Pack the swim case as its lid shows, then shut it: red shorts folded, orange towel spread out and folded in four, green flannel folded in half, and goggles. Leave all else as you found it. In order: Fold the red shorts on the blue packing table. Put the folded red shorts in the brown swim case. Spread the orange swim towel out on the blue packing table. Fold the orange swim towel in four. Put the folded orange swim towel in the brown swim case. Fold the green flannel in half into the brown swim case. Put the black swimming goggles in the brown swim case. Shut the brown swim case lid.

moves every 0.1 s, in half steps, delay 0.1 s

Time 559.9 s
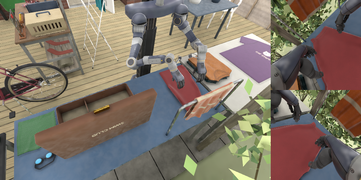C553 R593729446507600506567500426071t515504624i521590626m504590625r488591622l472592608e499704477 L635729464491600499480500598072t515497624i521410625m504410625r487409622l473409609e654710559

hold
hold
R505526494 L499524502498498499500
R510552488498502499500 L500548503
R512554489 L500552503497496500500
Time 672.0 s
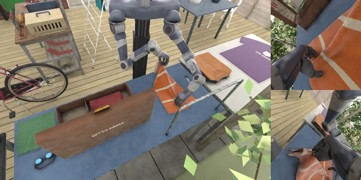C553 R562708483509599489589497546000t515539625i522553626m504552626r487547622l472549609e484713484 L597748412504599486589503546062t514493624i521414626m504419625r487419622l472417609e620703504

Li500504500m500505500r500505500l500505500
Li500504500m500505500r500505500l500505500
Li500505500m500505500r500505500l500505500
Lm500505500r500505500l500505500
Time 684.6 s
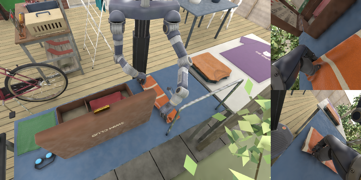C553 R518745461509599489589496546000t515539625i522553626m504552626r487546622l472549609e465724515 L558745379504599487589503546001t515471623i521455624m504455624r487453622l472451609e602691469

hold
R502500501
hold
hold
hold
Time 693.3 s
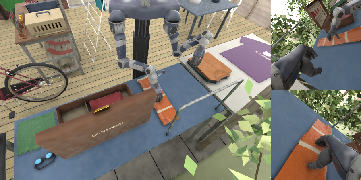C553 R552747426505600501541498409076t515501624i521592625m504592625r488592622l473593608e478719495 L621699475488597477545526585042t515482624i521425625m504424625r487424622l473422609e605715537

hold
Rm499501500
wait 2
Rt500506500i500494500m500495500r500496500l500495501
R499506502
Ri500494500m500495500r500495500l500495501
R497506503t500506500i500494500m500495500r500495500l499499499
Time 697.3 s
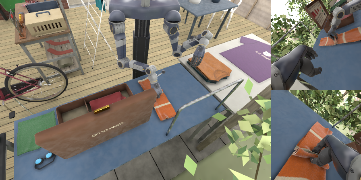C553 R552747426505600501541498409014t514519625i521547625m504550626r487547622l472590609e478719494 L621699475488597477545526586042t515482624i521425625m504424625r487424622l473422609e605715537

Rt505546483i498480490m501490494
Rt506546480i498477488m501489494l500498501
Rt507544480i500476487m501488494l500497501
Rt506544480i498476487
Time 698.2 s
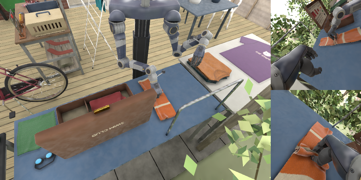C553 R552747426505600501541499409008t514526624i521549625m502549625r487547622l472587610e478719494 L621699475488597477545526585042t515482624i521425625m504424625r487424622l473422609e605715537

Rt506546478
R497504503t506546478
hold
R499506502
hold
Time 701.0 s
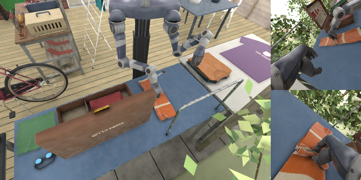C553 R551745426505600501541499409008t514526625i521549625m505550626r487547622l472585610e478717495 L621697475488597477545526586042t515482624i521425625m504424625r487424622l473422609e605713537

R499450502e500458500 L497450503e506454499
R497448503e501458498 L496448502e507454501
R497452503e501458498 L496454502e506458499
R499458502e501460498 L499460502e500460500
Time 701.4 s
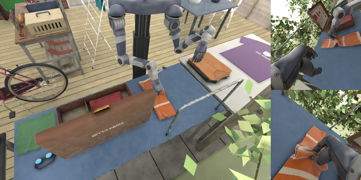C553 R551735426505600501541499409008t514526625i521549625m505550626r487547622l472585610e478708495 L621686475488597477545526585042t515482624i521425625m504424625r487424622l473422609e607703537

R500460500e500460500 L499462502e498460499
R499460502e498460499 L497460503e498460499
R497460503e498460499 L497460503e500460500
R497464503e499460502 L497464503e497462500
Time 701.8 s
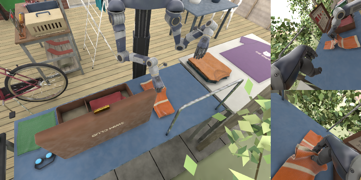C553 R552726426505600501541499409008t514526625i521549625m505550626r487547622l472585610e478699494 L621677475488597477545526585042t515482624i521425625m504424625r487424622l473422609e606694537

R499476502e497466503 L499476502e490470500
R499490502 L499490502
hold
hold
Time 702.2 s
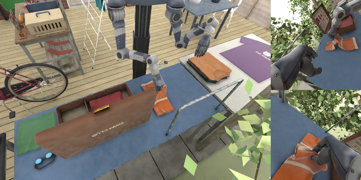C553 R552723426505600501541499409008t514526625i521549625m505550626r487547622l472585610e478694495 L621674475488597477545526586042t515482624i521425625m504424625r487424622l473422609e605690537

hold
hold
R497476503497500497500
R497454500
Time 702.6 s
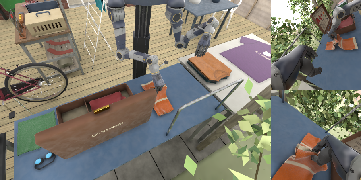C553 R552721426506600500541498409008t514526625i521549625m505550626r487547622l472585610e477694495 L621674475488597477545526586042t515482624i521425625m504424625r487424622l473422609e605690537

R497446500496500499500
R499446502494500498500
R499448502494500498500
R497448503497500497500
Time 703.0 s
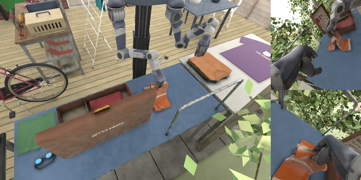C553 R552709425508600496541493409008t514526624i521549625m505550626r487547622l472585610e479693493 L621674475488597477545526586042t515482624i521425625m504424625r487424622l473422609e605690537

R497448503497500497500
R499446502494500498500
R499448502494500498500
R499448502494500498500
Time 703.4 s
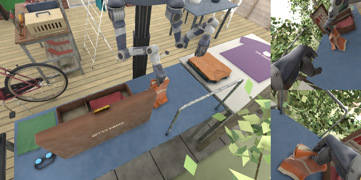C553 R552698425509599492541489409008t514527624i521550625m505550627r487547622l472585610e481692490 L621674475488597477545526586042t515482624i521425625m504424625r487424622l473422609e605690537

R499448502
R497448503496498499500
R497446503494498498500
R499448502495500496500m501484491
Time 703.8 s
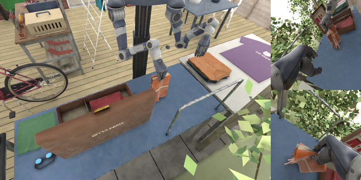C553 R552686425511599489541485410008t515527624i521550626m505550627r487547622l472585610e483689486 L621674475488597477545526586042t515482624i521425625m504424625r487424622l473422609e605690537

R499448502495500496500
R496448502494500498500
R496448502494500498500
R499448502
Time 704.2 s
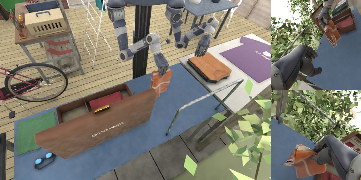C553 R552675425513598485541481411008t514527624i521550626m503550627r487547622l472585610e486686481 L621674475488597477545526586042t515482624i521425625m504424625r487424622l473422609e605690537

R499446502497500497500
R496448502494500498500
R497448503494500498500
R497452503494500498500
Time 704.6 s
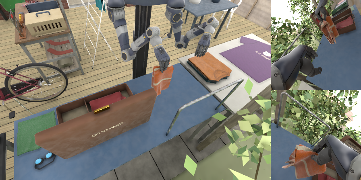C553 R552664425514597482540477411008t514527624i521550626m503551627r487547622l472585610e490682476 L621674475488597477545526586042t515482624i521425625m504424625r487424622l473422609e605690537

R497470503
hold
R497498500
R497498500
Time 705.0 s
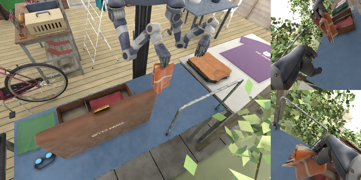C553 R552660425515597480540476412008t514528624i521550626m503551627r487547622l472585610e491680475 L621674475488597477545526586042t515482624i521425625m504424625r487424622l473422609e605690537

hold
hold
hold
hold
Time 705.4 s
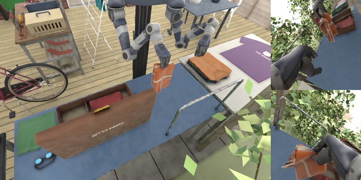C553 R552660425515597480540476412008t514528624i521550626m503551627r487547622l472585610e491680475 L621674475488597477545526586042t515482624i521425625m504424625r487424622l473422609e605690537

hold
hold
hold
B502496500
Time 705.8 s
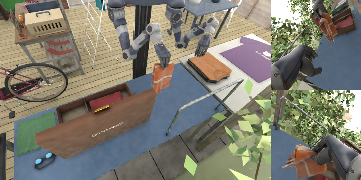C553 R552660425515597480540476412008t514528624i521550626m503551627r487547622l472585610e491680475 L621674475488597477545526586042t515482624i521425625m504424625r487424622l473422609e605690537

B504491500
B507485500
B510478500
B512472500
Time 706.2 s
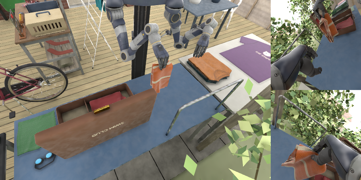C553 R546660422515597480540476412008t514528624i521550626m503551627r487547622l472585610e485680471 L616674472488597477545526586042t515482624i521425625m504424625r487424622l473422609e599690533

B514467500
B517462500
R499498504 B520457501
B521453501
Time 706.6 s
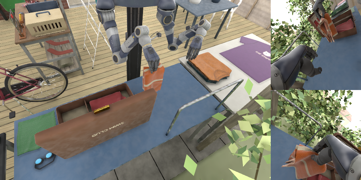C553 R530660413515597480540476412008t514528624i521550626m503551627r487547622l472585610e468680463 L599674464488597477545526586042t515482624i521425625m504424625r487424622l473422609e582690525

B523449500
B524445500
B526442500
B527440500
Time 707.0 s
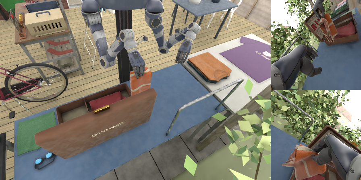C553 R506660401515597480540476412008t514528624i521550626m503551627r487547622l472585610e445680451 L575674451488597477545526586042t515482624i521425625m504424625r487424622l473422609e559690513

B528438500
B528437501
B529436501
L497498503 B529435500
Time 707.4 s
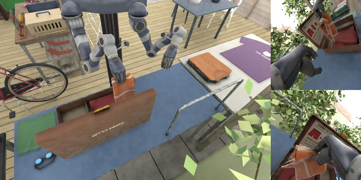C553 R479660387515597480540476412008t514528624i521550626m503551627r487547622l472585610e418680437 L548674437488597477545526586042t515482624i521425625m504424625r487424622l473422609e531690499

B529436500
B528437500
B528438500
B527441501
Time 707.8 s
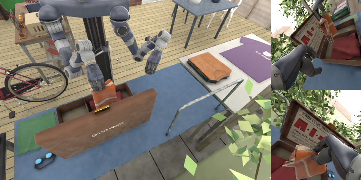C553 R451660373515597480540476412008t514528624i521550626m503551627r487547622l472585610e390680422 L520674423488597477545526586042t515482624i521425625m504424625r487424622l473422609e504690485

B525444501
B523446500
B522450500
B521455500
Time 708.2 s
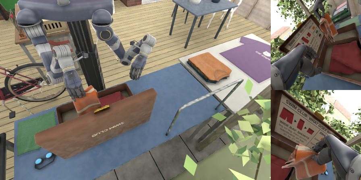C553 R427660361515597480541476412008t514528624i521550626m503551627r487547622l472585610e367680410 L496674411488597477544526586042t515482624i521425625m504424625r487424622l473422609e480690473

B519459500
B516464500
B513469501
B511475501
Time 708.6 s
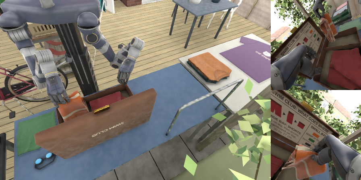C553 R411660352515597480541476412008t514528624i521550626m503551627r487547622l472585610e351680402 L480674403488597477544526586042t515482624i521425625m504424625r487424622l473422609e464690465

B509481500
B506487500
B503493500
hold
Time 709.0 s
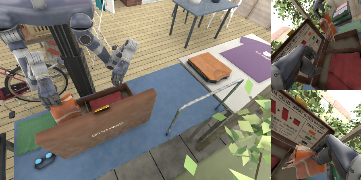C553 R405660349515597480541476412008t514528624i521550626m503551627r487547622l472585610e344680399 L474674400488597477544526586042t515482624i521425625m504424625r487424622l473422609e458690461

hold
R508508493493500497500
R511518480487500494500
R507520475485500493500
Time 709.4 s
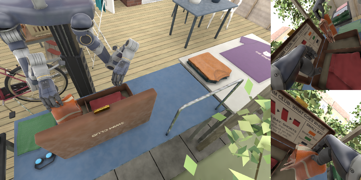C553 R408662347517595475540471413008t514528624i521551626m503551627r487547622l472585610e343682400 L475674400488597477544526586042t515482624i521425625m504424625r487424622l473422609e458690461

R509520476484500492500
R512520479484500492500
R514520480485500493500
R514520480485500493500
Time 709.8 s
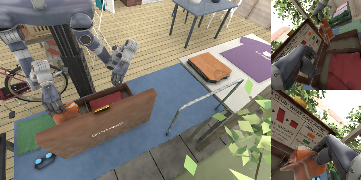C553 R411667341522591465538459417008t514529624i521551626m503551628r487547622l472585610e339686405 L475674400488597477544526586042t515482624i521425625m504424625r487424622l473422609e458690461

R512522479484502492500
R512520476484502492500
R513520477484500492500
R512520479484500492500
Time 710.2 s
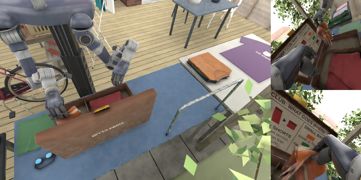C553 R414672335527585454535447423007t514530624i521552626m503552628r487547622l472585610e336689409 L475674400488597477544526586042t515482624i521425625m504424625r487424622l473422609e458690461

R512520479484500492500
R513520477484500492500
R512518479485500493500
R506512489490500497500
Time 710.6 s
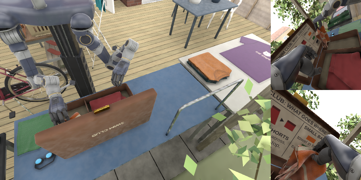C553 R418676329531578445532437429007t514530623i521553626m503553628r487548622l472585610e334691412 L475674400488597477544526586042t515482624i521425625m504424625r487424622l473422609e458690461

Rt506541480i496471485
hold
hold
hold
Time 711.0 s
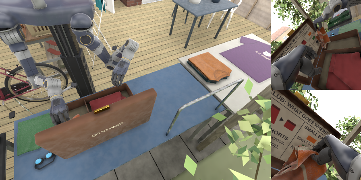C553 R418677329531577444532436430007t515531623i522553626m503553629r487548622l472585610e334691412 L475674400488597477544526586042t515482624i521425625m504424625r487424622l473422609e458690461

hold
R496496502
R493496502
hold
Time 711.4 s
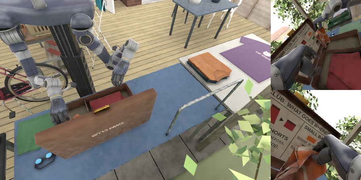C553 R418676329531577444532436430007t515531623i522553626m503553629r487548622l472585610e334691413 L475674400488597477544526586042t515482624i521425625m504424625r487424622l473422609e458690461

hold
hold
hold
hold
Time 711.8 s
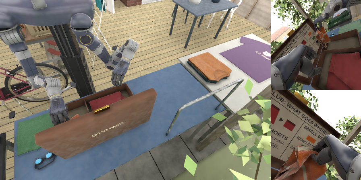C553 R418676329531577444532436430007t515531623i522553626m503553629r487548622l472585610e334691413 L475674400488597477544526586042t515482624i521425625m504424625r487424622l473422609e458690461

R499498502
hold
hold
R497498503
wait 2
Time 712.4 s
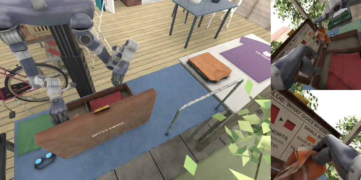C553 R418676329531577444532436430007t515531623i522553626m503553629r487548622l472585610e334691413 L475674400488597477544526586042t515482624i521425625m504424625r487424622l473422609e458690461

hold
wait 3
R498500499
R504510488497500497500
R510522475495500496500
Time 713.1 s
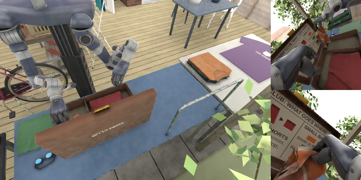C553 R418678327531576443532435431007t515531623i522553626m503553629r487548622l472585610e334691412 L475674400488597477544526586042t515482624i521425625m504424625r487424622l473422609e458690461

R509528476
R505528484497500497500
R501528496
R498530506
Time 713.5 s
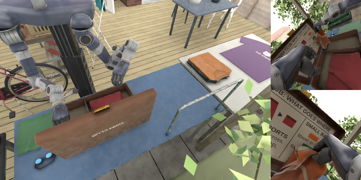C553 R420684323532575442531434432007t515531623i522553626m503553629r487548622l472585610e334691413 L475674400488597477544526586042t515482624i521425625m504424625r487424622l473422609e458690461

R495528509498500499500
R494526511
R490520515
R486514520502500501500
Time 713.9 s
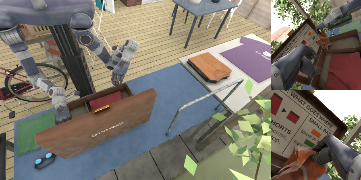C553 R419690325533574442531433432007t515531623i522553626m502553629r487548622l472585610e333693416 L475674400488597477544526586042t515482624i521425625m504424625r487424622l473422609e458690461

R482508529
R480508538502500501500
R478506544502500501500
R476504545502500501500
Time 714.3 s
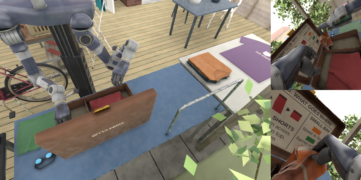C553 R415693333532576443531435431007t515531623i522553626m503553629r487548622l472585610e329696423 L475674400488597477544526586042t515482624i521425625m504424625r487424622l473422609e458690461

R483500530
R494498511
hold
hold
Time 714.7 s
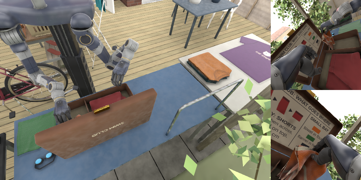C553 R414693336531576443532435431007t515531623i522553626m503553629r487548622l472585610e327697426 L475674400488597477544526586042t515482624i521425625m504424625r487424622l473422609e458690461

hold
hold
hold
hold
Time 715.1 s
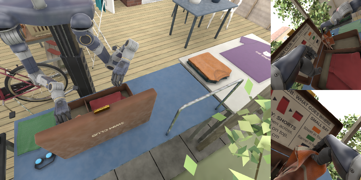C553 R414693336531576443532435431007t515531623i522553626m503553629r487548622l472585610e327697426 L475674400488597477544526586042t515482624i521425625m504424625r487424622l473422609e458690461

hold
hold
hold
hold
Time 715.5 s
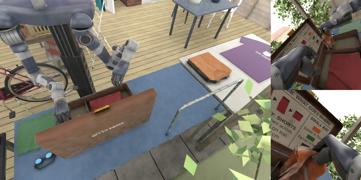C553 R414693336531576443532435430007t515531623i522553626m503553629r487548622l472585610e327697426 L475674400488597477544526586042t515482624i521425625m504424625r487424622l473422609e458690461

hold
hold
hold
hold
hold
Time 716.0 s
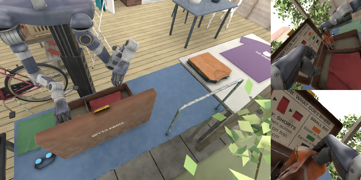C553 R414693336531576443532435431007t515531623i522553626m503553629r487548622l472585610e327697426 L475674400488597477544526586042t515482624i521425625m504424625r487424622l473422609e458690461

hold
hold
hold
hold
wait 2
